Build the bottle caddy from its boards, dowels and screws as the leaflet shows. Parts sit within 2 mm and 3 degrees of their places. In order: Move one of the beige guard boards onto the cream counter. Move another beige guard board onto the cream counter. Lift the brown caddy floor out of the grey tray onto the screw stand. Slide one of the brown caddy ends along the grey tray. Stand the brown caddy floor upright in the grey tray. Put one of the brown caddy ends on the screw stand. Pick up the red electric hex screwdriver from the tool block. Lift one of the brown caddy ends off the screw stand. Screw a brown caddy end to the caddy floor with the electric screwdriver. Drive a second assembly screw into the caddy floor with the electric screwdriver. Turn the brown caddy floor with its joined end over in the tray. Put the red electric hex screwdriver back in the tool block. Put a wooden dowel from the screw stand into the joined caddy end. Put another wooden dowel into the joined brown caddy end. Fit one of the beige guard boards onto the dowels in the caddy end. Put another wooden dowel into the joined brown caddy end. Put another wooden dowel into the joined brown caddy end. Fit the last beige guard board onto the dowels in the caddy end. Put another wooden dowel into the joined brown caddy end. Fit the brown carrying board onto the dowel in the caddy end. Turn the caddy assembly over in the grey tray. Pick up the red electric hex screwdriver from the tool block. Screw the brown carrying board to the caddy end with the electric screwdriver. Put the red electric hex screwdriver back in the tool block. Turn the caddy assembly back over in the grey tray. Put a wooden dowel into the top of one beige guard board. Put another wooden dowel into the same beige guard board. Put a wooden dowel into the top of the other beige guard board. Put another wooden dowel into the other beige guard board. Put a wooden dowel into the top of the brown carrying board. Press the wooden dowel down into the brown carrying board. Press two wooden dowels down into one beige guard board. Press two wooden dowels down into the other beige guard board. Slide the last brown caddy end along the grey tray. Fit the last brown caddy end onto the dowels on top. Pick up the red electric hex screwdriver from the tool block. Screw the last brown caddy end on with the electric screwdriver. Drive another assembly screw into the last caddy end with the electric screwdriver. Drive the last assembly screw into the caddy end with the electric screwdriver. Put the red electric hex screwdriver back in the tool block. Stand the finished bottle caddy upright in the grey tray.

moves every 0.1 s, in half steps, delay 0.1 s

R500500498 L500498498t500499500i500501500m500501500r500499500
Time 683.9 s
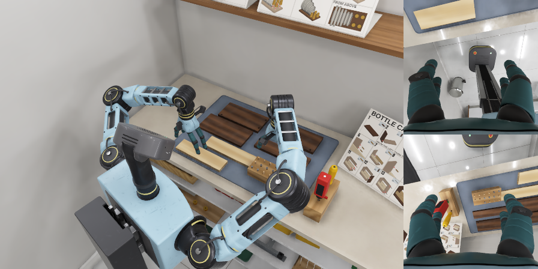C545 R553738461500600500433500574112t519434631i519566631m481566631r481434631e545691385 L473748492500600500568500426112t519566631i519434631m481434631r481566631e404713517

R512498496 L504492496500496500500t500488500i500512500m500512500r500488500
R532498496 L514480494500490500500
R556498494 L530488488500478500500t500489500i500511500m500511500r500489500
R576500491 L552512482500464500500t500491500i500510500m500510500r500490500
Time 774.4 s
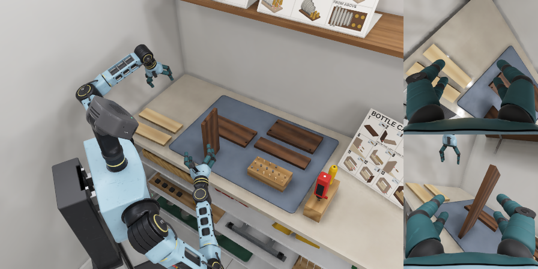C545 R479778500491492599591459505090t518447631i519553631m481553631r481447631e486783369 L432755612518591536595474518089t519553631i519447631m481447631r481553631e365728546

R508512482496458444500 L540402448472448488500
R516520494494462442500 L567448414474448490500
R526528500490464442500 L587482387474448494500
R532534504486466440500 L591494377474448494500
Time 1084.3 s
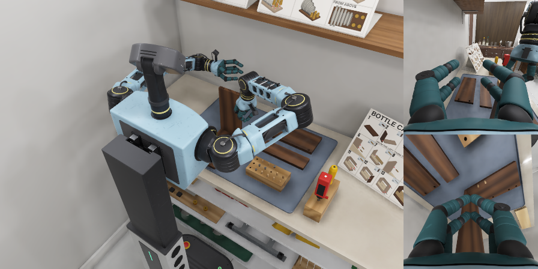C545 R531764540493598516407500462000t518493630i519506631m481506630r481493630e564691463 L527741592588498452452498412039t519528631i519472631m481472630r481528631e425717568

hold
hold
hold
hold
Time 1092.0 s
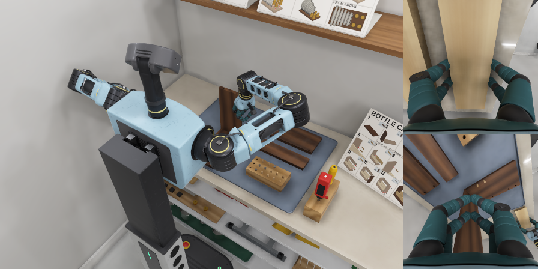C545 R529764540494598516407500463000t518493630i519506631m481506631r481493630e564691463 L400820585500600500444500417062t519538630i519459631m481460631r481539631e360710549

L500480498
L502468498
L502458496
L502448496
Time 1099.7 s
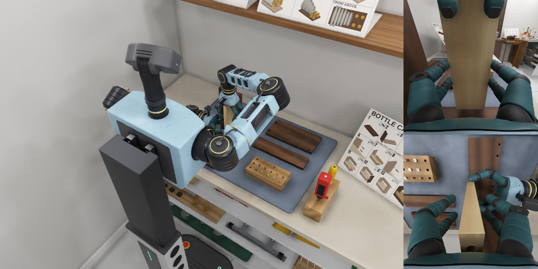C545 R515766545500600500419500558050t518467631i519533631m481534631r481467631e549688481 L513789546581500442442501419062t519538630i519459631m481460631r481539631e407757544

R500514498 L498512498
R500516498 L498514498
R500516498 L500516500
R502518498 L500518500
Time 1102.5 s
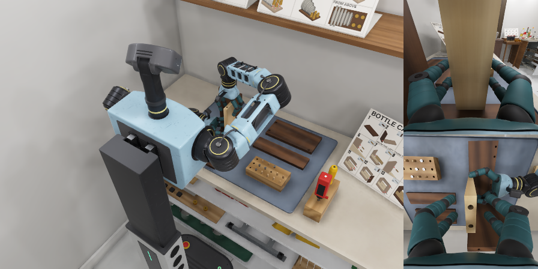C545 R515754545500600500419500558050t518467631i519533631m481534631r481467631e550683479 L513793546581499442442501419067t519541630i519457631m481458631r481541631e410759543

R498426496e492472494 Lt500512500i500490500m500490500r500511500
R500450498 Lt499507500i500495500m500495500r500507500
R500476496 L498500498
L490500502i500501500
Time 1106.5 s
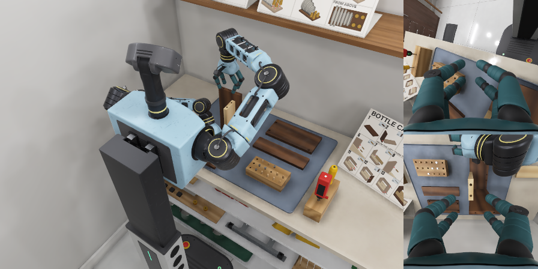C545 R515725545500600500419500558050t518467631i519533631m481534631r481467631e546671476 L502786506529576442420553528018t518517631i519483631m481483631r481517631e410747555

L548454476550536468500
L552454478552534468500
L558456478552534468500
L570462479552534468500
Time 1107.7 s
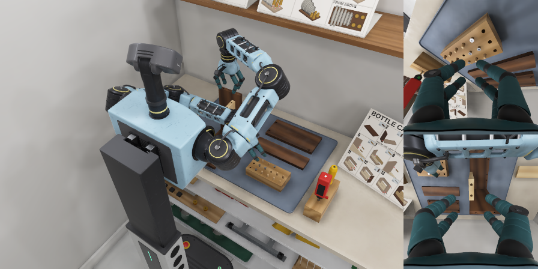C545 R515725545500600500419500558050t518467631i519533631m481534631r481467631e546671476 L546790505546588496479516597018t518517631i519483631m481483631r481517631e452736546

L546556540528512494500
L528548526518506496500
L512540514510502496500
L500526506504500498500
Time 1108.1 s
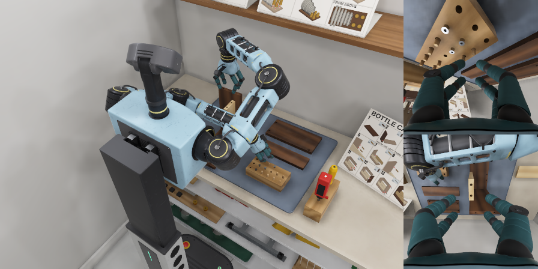C545 R515725545500600500419500558050t518467631i519533631m481534631r481467631e546671476 L554799511549587506487501599018t518517631i519483631m481483631r481517631e458736539

hold
L496504500
hold
hold
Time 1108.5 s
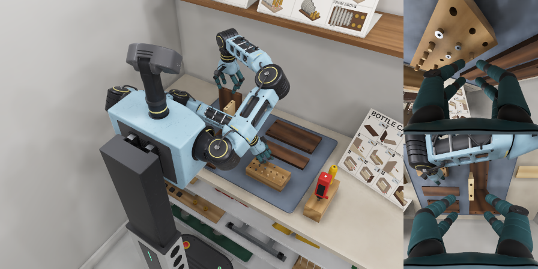C545 R515725545500600500419500558050t518467631i519533631m481534631r481467631e546671475 L554802512550587507487500599018t518517631i519483631m481483631r481517631e458737538

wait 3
R496500500 L496498500
L496498502
hold
hold
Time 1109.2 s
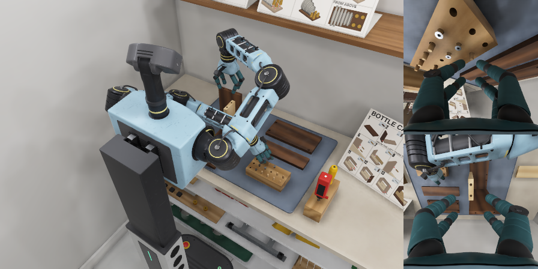C545 R515725545500600500419500558050t518467631i519533631m481534631r481467631e546672476 L554802512550587507486500599018t518517631i519483631m481483631r481517631e458737538

R496498498
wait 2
L496506500
L494514500
L494518500
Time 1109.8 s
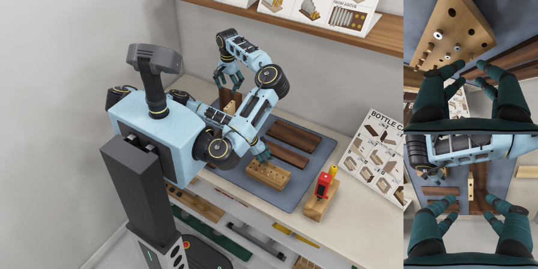C545 R515725545500600500419500558050t518467631i519533631m481534631r481467631e546671476 L554802512550587507486500599018t518517631i519483631m481483631r481517631e458737538

L496516498t500495500i500506500m500506500r500494500
L498510498
Lt500495500i500506500m500506500
Lt500495500i500506500m500506500r500494500
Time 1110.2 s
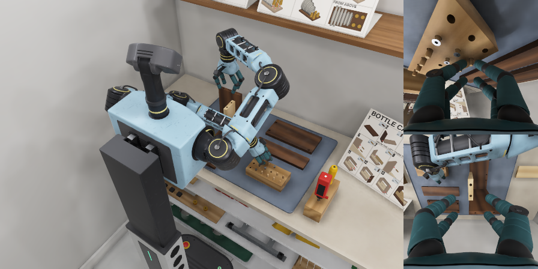C545 R515725545500600500419500558050t518467631i519533631m481534631r481467631e546671476 L553805512550586507487500599010t518513631i519486632m481487631r481512631e458738537

Lt500495500i500506500m500506500r500494500
Lt500495500i500507500m500506500r500494500
Lt500498499i500504498m500502499r500498499
Lt500496498i500509496m500506497r500495497
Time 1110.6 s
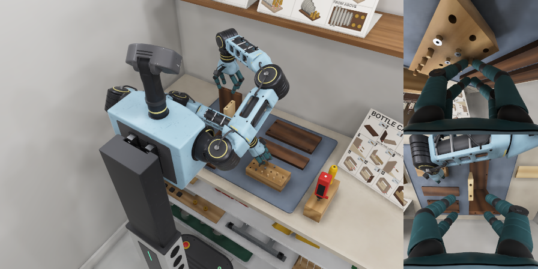C545 R515725545500600500419500558050t518467631i519533631m481534631r481467631e546672476 L553804512550587506487500599005t518509632i519488633m481493632r481507632e458738537

Lt500493496i500514493m500510494r500490494
Lt500492496i500515493m500512494r500488494
Lt500492496
hold
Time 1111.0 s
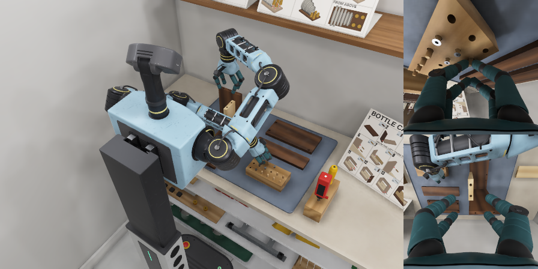C545 R515725545500600500419500558050t518467631i519533631m481534631r481467631e546672476 L553805512550587506487500599003t518509631i519490631m481494630r481506630e458738537

hold
L496492502t500492497
L496482502
L498470500t500493498i500512495m500509496r500491496
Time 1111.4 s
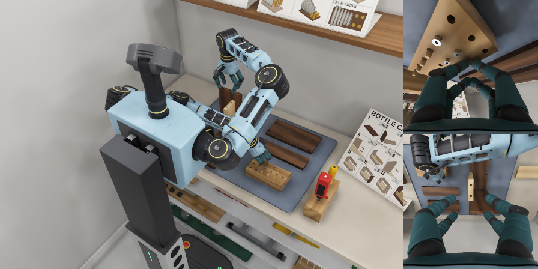C545 R515725545500600500419500558050t518467631i519533631m481534631r481467631e546672476 L553804512550587507486500599002t518509631i519490631m481494630r481506630e457738537

L494464498500502500500t500495499i500508497m500505498r500495498
L474468492498508504500t500496498i500507497m500504498r500496498
L450476484498516508500t500496498e480484538
L426480477496524512500t500495498m500505498r500495498e468484548
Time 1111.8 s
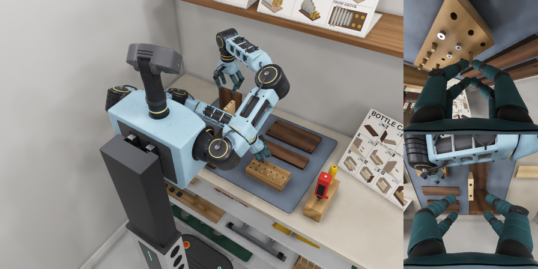C545 R515725545500600500419500558050t518467631i519533631m481534631r481467631e546671476 L551799511549587505489500599003t518509631i519489631m481494631r481506630e457736540

L406478473496532516500t500494498i500509497m500507497r500494497
L386472471494538518500t500493497i500510496m500508496r500492496
L372466471494542518500i500512495m500509496r500491496
L362462477494542518500t500492496i500513494m500510495r500490495
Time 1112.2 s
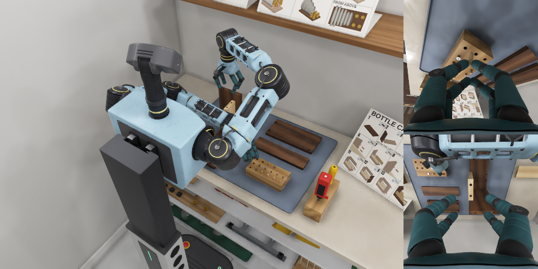C545 R515725545500600500419500558050t518467631i519533631m481534631r481467631e546671476 L535795507542591495507502600003t518509631i519489631m481494630r481506630e450734549

L358460489494538518500t500492496i500515494m500511495r500489495
L358466513492530518500
L360474539492518516500
L370490565492506514500i500514494
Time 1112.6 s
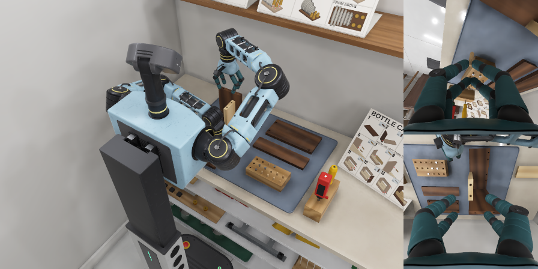C545 R515725545500600500419500558050t518467631i519533631m481534631r481467631e546671476 L511789506531594484527507596002t518509631i519490631m481494630r481506630e436730560

L383502587494494512500
L403516607498484510500
L425528621500478506500
L459536630504474498500
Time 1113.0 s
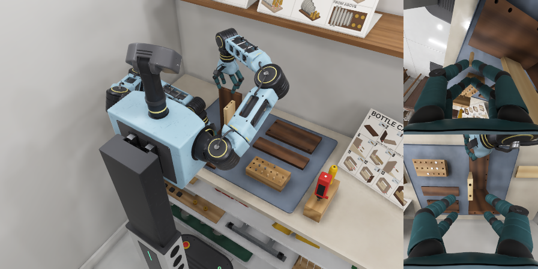C545 R514725546500600500419500558050t518467631i519533631m481534631r481467631e546671476 L492789521527595483522511597002t518509631i519490631m481494630r481506630e414726567

L491540634506472488500t500493497i500512495m500509496r500491496
L519542634510470480500t500495499i500508497m500505498r500495498e460496496
L535540628512472476500t500494498i500509496m500507497r500494497
L543536616514476476500t500493497i500511495m500508496r500492496
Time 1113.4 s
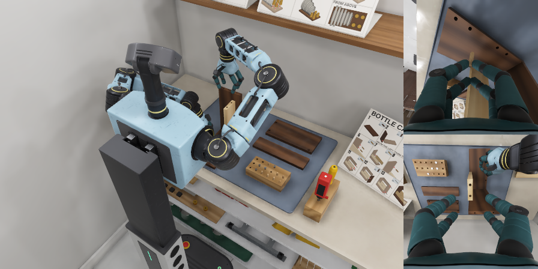C545 R514725546500600500419500558050t518467631i519533631m481534631r481467631e546672476 L491796544536593490507508599003t518509631i519490631m481494630r481506630e400724567

L543532600512478478500t500492497i500512495m500510496r500491496
L537534578510484480500t500491496i500513494m500511495r500489495
L526536556508488484500i500514494
L516536532506492490500
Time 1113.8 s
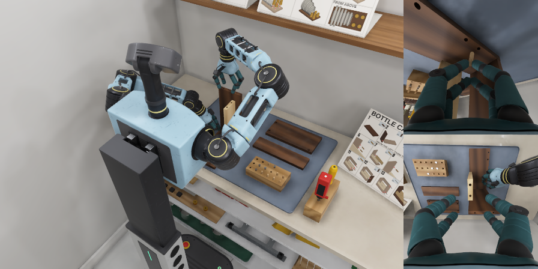C545 R514725546500600500419500558050t518467631i519533631m481534631r481467631e546671476 L498803562547588500496502600002t518509631i519490631m481494630r481506630e400726566

L508532514
hold
L502510498t500493497i500512495m500509496r500491496
Lt500495498i500508497m500505498r500495498
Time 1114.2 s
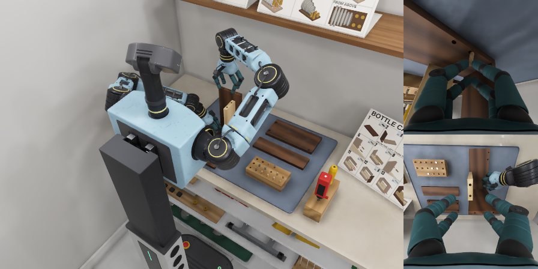C545 R514725546500600500419500558050t518467631i519533631m481534631r481467631e546671476 L499808565550587503493500600002t518509631i519490631m481494630r481506630e401729565

Lt500496498i500507497m500504498r500496498
hold
hold
Lt500496499
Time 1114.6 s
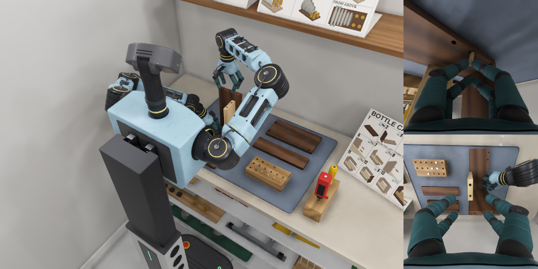C545 R514725546500600500419500558050t518467631i519533631m481534631r481467631e546671476 L499808565550586503493500600003t518509631i519490632m481494630r481506630e402729565

hold
L502498496
hold
hold
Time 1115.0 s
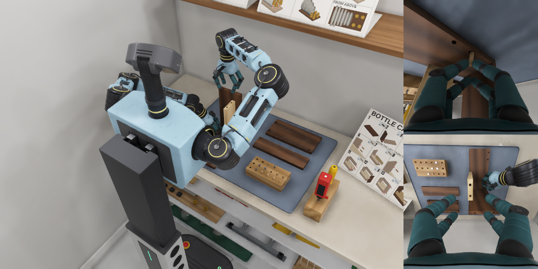C545 R514725546500600500419500558050t518467631i519533631m481534631r481467631e546671476 L499808565550586503493500600003t518510631i519490631m481494630r481506630e402729565

hold
L500498500492500500500
L500498502484500500500
L502500502482500500500
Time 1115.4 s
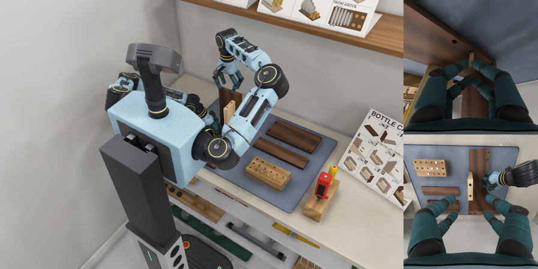C545 R514725545500600500419500558050t518467631i519533631m481534631r481467631e546671476 L500808565550587501493503600003t518509631i519490631m481494630r481506630e402729565

L502502502486500500500
L502506500492500500500
L500510498
hold
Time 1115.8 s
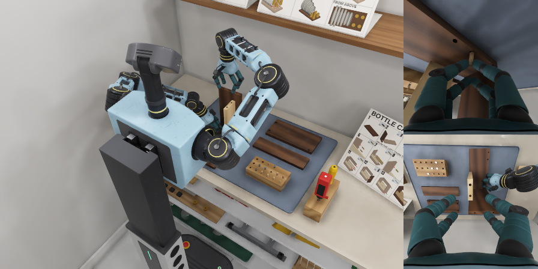C545 R514725546500600500419500558050t518467631i519533631m481534631r481467631e546671476 L500809565550586494493511599003t518510631i519490631m481494630r481506630e403729566

hold
Lt500495498i500508497m500506498r500494498
Lt500494497i500510496m500507497r500493497
Lt500493497i500511496m500508496r500492496
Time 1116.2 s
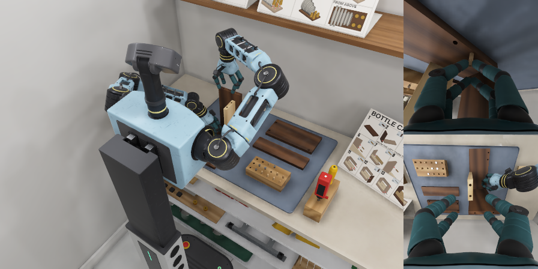C545 R514725545500600500419500558050t518467631i519533631m481534631r481467631e546671476 L500809565550586494493511599003t518509631i519490631m481494631r481506630e403729565

Lt500492497i500512495m500510496r500490496
Lt500496499i500506498m500505498r500495498
Lt500501500i500500499m500499500r500501500
Lt500503500i500498500m500497500r500503500
Lt500505500i500496500m500496500r500504500
Lt500506500i500495500m500493500r500507500
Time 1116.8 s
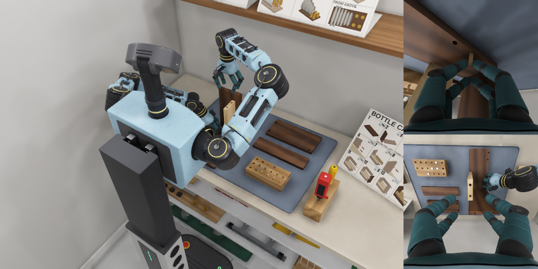C545 R514725546500600500419500558050t518467631i519533631m481534631r481467631e546671476 L500809565550586494493511599007t518511631i519488631m481492631r481508630e403729565

Lt500504500
Li500498499m500495500r500505500
hold
Li500501500
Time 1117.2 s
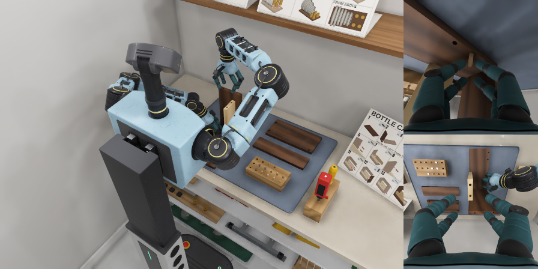C545 R514725545500600500419500558050t518467631i519533631m481534631r481467631e546671476 L500810565550586494493511599015t518515631i519484631m481485631r481514630e403729565

hold
L500496498
L500490496
L500484496
L500480496r500501501
L500480496504506500500
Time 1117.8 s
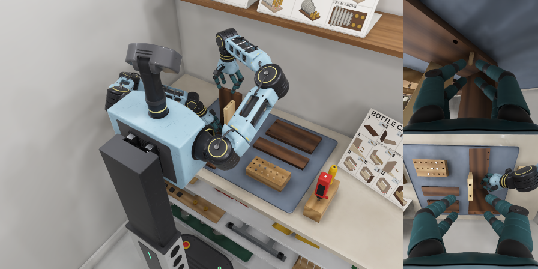C545 R514725546500600500419500558050t518467631i519533631m481534631r481467631e546671476 L500808565550586494493511599014t518515631i519484631m481485631r481515630e402729566

L500486494510516500500
L500492492514526500500t500495500i500505500m500504500r500495500
L500496490516530500500
L500498490514524500500t500495500i500505500m500504500r500494500
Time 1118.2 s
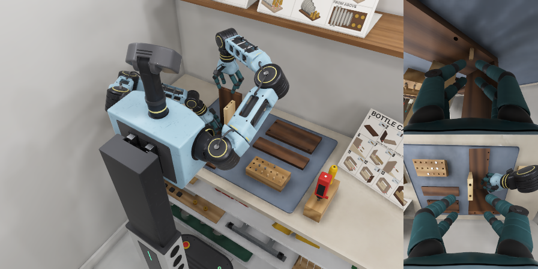C545 R514725546500600500419500558050t518467631i519533631m481534631r481467631e546671476 L500806565550587494500506600013t518515631i519485631m481485631r481515631e402728566

Lt500495500i500506500m500504500r500495500
L500502496504506500500t500495500i500505500m500504500r500495500
L500508498t500495500i500506500m500504500r500494500
L500514498t500496500m500504500
